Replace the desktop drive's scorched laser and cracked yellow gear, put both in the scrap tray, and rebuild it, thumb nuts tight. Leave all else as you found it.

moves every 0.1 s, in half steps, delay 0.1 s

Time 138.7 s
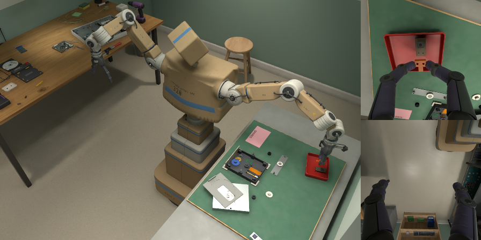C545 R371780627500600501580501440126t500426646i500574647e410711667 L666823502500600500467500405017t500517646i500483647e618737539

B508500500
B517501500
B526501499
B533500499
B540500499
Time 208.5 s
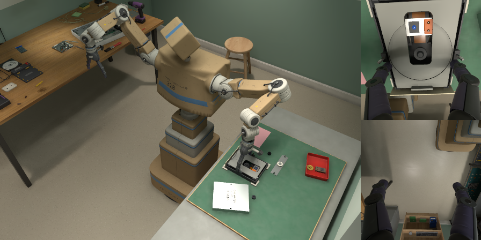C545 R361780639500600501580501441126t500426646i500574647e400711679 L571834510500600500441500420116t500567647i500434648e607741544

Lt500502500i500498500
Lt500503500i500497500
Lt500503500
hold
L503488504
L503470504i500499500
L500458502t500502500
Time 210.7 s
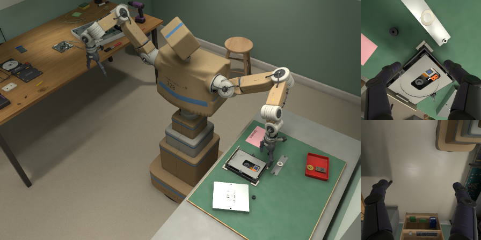C545 R361780639500600501580501441126t500426646i500574647e400711679 L600825510500600500528500404083t500553646i500454646e612736558

L590502502500418498500t500492499i500513485
L576522503500430498500t500492496i500507491
L559546502500444498500t500492492i500503493
L535552502500468498500t500492490i500501498
L513542502500488498500t500490489i500499500
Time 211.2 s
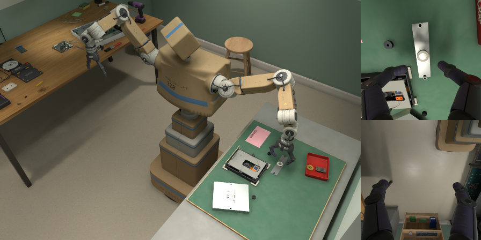C545 R361780639500600501580501441126t500426646i500574647e400711679 L619832510500600500578501438055t500540640i500468632e615740560

L500522502t500492498i500504499
L498506502t500502502i500501499
Lt500501499i500501499
Lt500499494
Lt500497497i500504499
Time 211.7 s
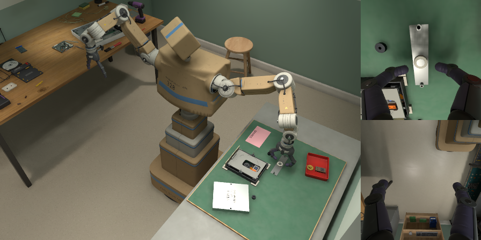C545 R361780639500600501580501441126t500426646i500574647e400711679 L620837510500600500580500440048t500534635i500470631e616744559

Lt500495499i500510497
Lt500500499i500499500
Lt500500498
hold
hold
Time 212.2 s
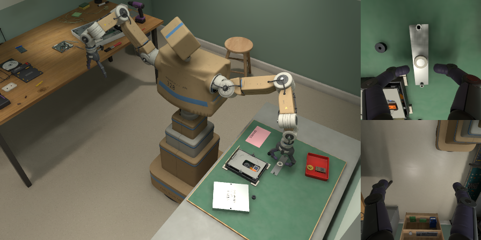C545 R361780639500600501580501441126t500426646i500574647e400711679 L620837509500600500580500440043t500531631i500471630e616744559

hold
hold
L499516504
L499534504
L498536502
L500524502
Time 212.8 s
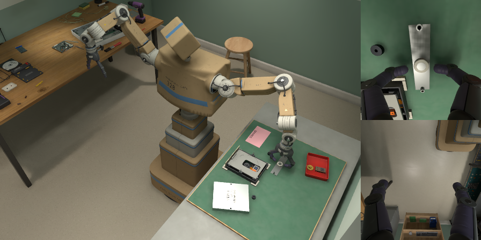C545 R361780639500600501581501441126t500426646i500574647e400711679 L619841510500600500580500440045t500531630i500470630e616745558

L500510502
hold
L498498502
hold
Lt500493500i500505500
hold
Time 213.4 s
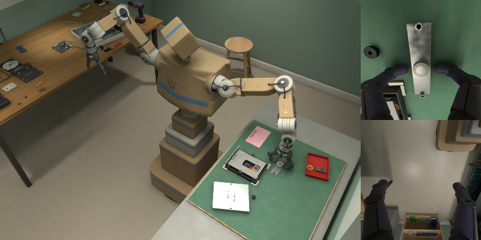C545 R361780639500600501580501441126t500426646i500574647e400711679 L619844510500600500580500440045t500531630i500470630e617747557

hold
Lt500497500i500505501
Lt500498500i500505501
Lt500503500i500505500
Li500505500
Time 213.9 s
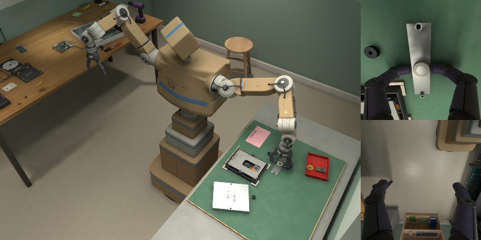C545 R361780639500600501580501441126t500426646i500574647e400711679 L619844510500600500580500440031t500524630i500476631e617747557

Lt500500499i500502499
Lt500496499i500504498
Li500504498
Lt500496499i500505498
L500496502
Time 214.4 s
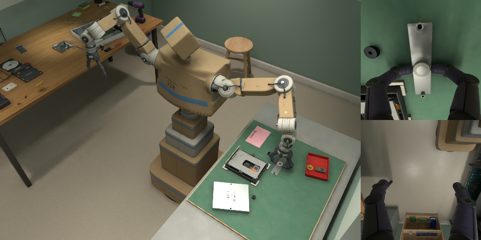C545 R361780639500600501580501441126t500426646i500574647e400711679 L619844510500600500580500440030t500525630i500479630e617747557

hold
L500494502
L500492502
L500488502
L498486502
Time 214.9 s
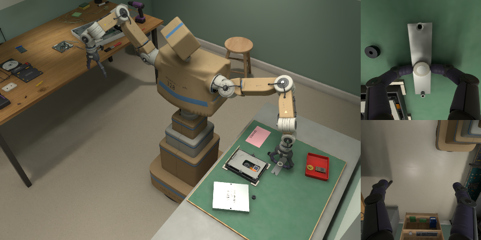C545 R361780639500600501580501441126t500426646i500574647e400711679 L620843510500600500580500440030t500525630i500479630e617747557

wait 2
L500496502
hold
L500492502
L501470504
L501444504
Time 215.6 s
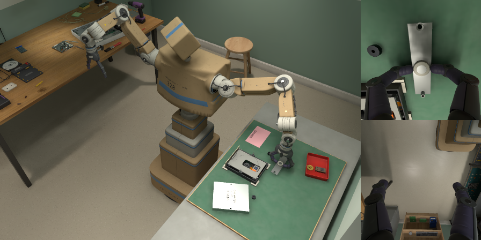C545 R361780639500600501580501441126t500426646i500574647e400711679 L619842510500600500580500440030t500525630i500479630e616746558

L496424503
L490420502
L469442499e485468505
L443468498e487478496
L412488497e492492487
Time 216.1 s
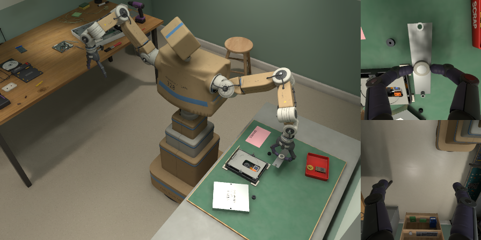C545 R361780639500600501580501441126t500426646i500574647e400711679 L617826510501600500580499440030t500525630i500479630e614738561

L394494497e488492478
L386496496e480490467
L383498494500498502500e480498459
L387498496e476498454
L398498496e470492455
